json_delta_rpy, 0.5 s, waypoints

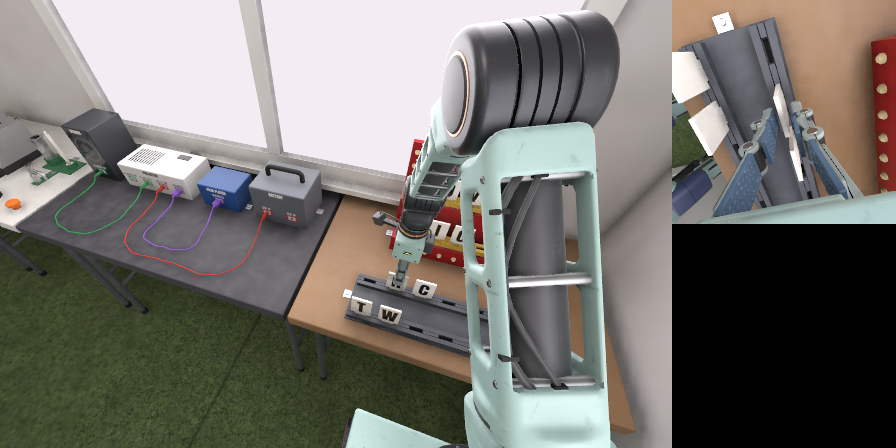R 458 142 87, 1 0 -100, 100 0 1, 20. Base. Camera -5 161 751, 64 22 -74, 32 -95 0

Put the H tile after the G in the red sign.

{"arm": {"position": {"x": -0.4, "y": 0.7, "z": -0.2}, "grip": 0.00}, "base": {"forward": -0.1, "left": 0.2, "turn_left": 0.0}}
